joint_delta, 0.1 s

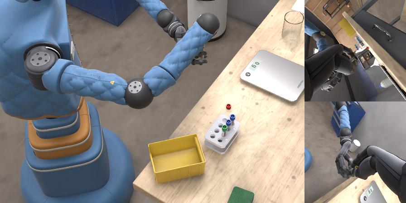R joints 98 36 -74 75 110 -78 -42, 595 -162 142, 0 0 -100, 16 99 0, 4, tips 15 36 123, 24 53 123, 6 61 124, -14 43 56. L joints 75 15 -84 82 29 4 -51, 621 -145 81, 85 -53 0, 53 85 0, 0, tips 24 -58 113, 26 -77 123, 6 -35 93, -15 -78 121. Torso joints 305. Camera 314 -1375 1409, 5 62 -78, 98 -17 -7

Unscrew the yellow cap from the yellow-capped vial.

R500501500503501501502496t503525489i500495498m500477486r500500500 L504499496497504500505501t503484487i501497499m500494509r500502499
